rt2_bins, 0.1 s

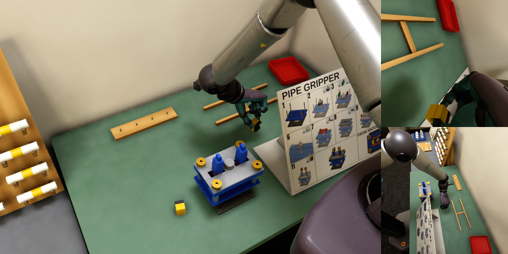R 490 -159 77, -45 -8 -89, 17 -99 0, 8, tips 16 31 124, 16 64 125, 7 45 63, -10 42 56, -22 42 51. Camera 65 433 807, 53 -43 -73, -63 -78 0

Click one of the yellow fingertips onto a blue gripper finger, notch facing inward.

0 127 138 135 128 128 149 255 128 128 128 128 128 128 128 128 128 128 128 128 128 128 128
